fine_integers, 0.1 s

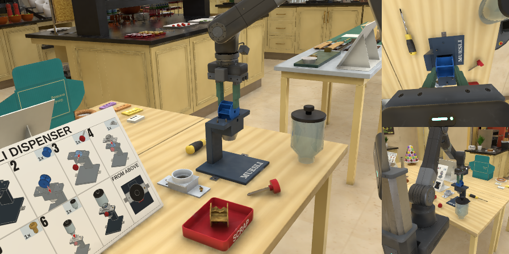R 585 -41 976, 0 -1 -100, -96 26 0, 41. Base. Camera 281 1008 1325, 35 -86 -36, -93 -36 -6
58480,-4058,97574,19039,-24946,80,4121,0,0,0

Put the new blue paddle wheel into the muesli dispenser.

58479,-4024,96989,19040,-24947,79,3159,0,10,0
